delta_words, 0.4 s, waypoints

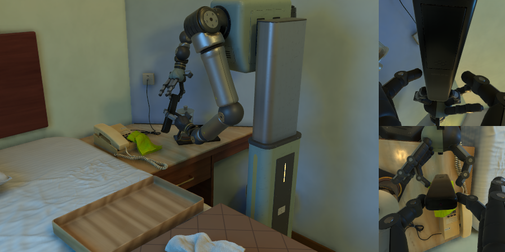R -80 527 1902, -18 90 -38, -61 -41 -68, 41, tips 0 -31 145, 23 83 144, 0 28 147, -23 80 145. L -98 597 1873, -59 -28 75, -63 -42 -65, 60, tips 0 40 137, 23 -102 129, 0 -38 138, -23 -101 131. Base. Camera 809, 0 34 94, 100 1 0

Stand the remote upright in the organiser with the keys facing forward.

R right 3 up 5 away 3 tipaway 1 ccw 2 tipleft 1 close 15t500514497i500504498m500479494r500500500 L right 20 up 1 near 47 open 17t500509508i500500500m500491508r500498498 B500500500
